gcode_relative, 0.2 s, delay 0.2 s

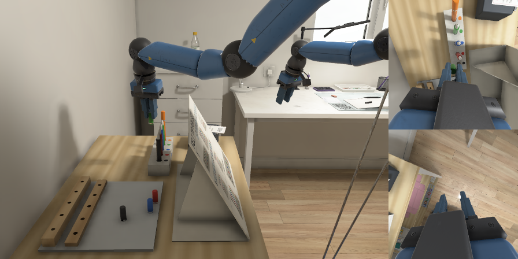R 656 81 980, 30 9 -95, 43 -90 5, 34. L 464 634 1001, 20 -9 -97, -44 -90 -1, 15. Base. Camera -605 642 1345, 93 -14 -35, -14 -99 1

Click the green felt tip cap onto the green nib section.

T2 G91 G1 X33.6 Y-15.6 Z-0.9 A-0.4 B-1.5 C6.0 S0.1
